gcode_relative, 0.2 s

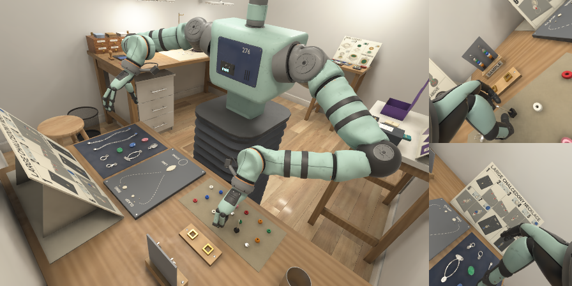R 414 -217 218, 0 0 -100, 100 0 0, 81, tips 13 -10 103, 18 89 104, 3 90 105. L 384 259 30, -1 0 -100, -99 -15 1, 14, tips 14 -21 91, 14 -58 91, 5 -37 62. Base. Camera 727 472 582, -63 -52 -57, -69 72 10

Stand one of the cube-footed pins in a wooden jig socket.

T2 G91 G1 X0.4 Y-0.1 Z-18.8 A0.0 B0.0 C0.0 S14.0
